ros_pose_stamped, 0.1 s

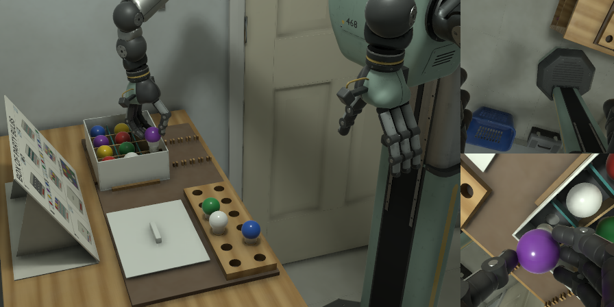R 455 -440 158, -11 17 -98, 55 -81 -20, 39, tips 0 -27 144, 23 23 146, 0 29 147, -23 23 146. L 396 295 447, 0 0 -100, 0 -100 0, 126, tips 0 76 145, 23 -74 147, 0 -74 147, -23 -74 147. Base. Camera 1145 987 1014, -47 -72 -51, -84 55 0
right_pose: {position: {x: 0.4551, y: -0.4397, z: 0.1576}, orientation: {x: -0.951, y: -0.294, z: 0.026, w: 0.097}}
right_gripper: {position: 0.0389}
right_thumb: {thumb_x: 0.0000, thumb_y: -0.0274, thumb_z: 0.1444}
right_index: {index_x: 0.0230, index_y: 0.0228, index_z: 0.1456}
right_middle: {middle_x: 0.0000, middle_y: 0.0291, middle_z: 0.1468}
right_ring: {ring_x: -0.0230, ring_y: 0.0227, ring_z: 0.1460}
left_pose: {position: {x: 0.3956, y: 0.2949, z: 0.4471}, orientation: {x: -1.000, y: 0.000, z: 0.001, w: 0.002}}
left_gripper: {position: 0.1261}
left_thumb: {thumb_x: 0.0000, thumb_y: 0.0757, thumb_z: 0.1449}
left_index: {index_x: 0.0230, index_y: -0.0740, index_z: 0.1466}
left_middle: {middle_x: 0.0000, middle_y: -0.0740, middle_z: 0.1466}
left_ring: {ring_x: -0.0230, ring_y: -0.0740, ring_z: 0.1466}
base: {forward: 0.0000, left: 0.0000, turn_left: 0.000}

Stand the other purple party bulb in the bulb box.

right_pose: {position: {x: 0.4567, y: -0.4441, z: 0.1320}, orientation: {x: -0.962, y: -0.257, z: 0.022, w: 0.094}}
right_gripper: {position: 0.0242}
right_thumb: {thumb_x: 0.0000, thumb_y: -0.0231, thumb_z: 0.1434}
right_index: {index_x: 0.0230, index_y: 0.0228, index_z: 0.1457}
right_middle: {middle_x: 0.0000, middle_y: 0.0215, middle_z: 0.1450}
left_pose: {position: {x: 0.3959, y: 0.2946, z: 0.4468}, orientation: {x: -1.000, y: 0.000, z: 0.002, w: 0.002}}
